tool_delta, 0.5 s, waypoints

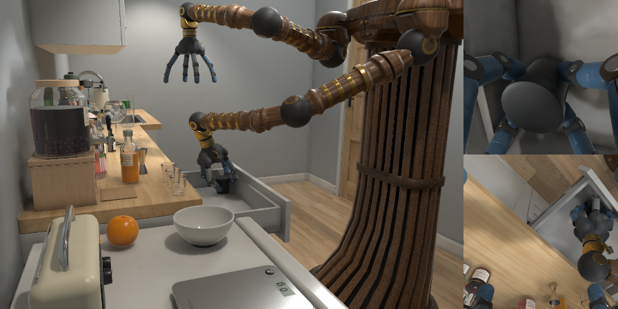R -183 31 1694, 0 100 0, 34 0 -94, 195, tips 0 -110 179, 109 0 179, 0 109 179, -109 0 179. L -39 458 1506, 32 94 11, -38 24 -89, 54, tips 0 37 178, 37 1 178, 0 -37 178, -36 0 178. Camera 1261, 0 22 98, 100 0 0

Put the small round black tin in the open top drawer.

R500500500500500500500 L498502509500500500485t500487495i482502492m500516494r519501491
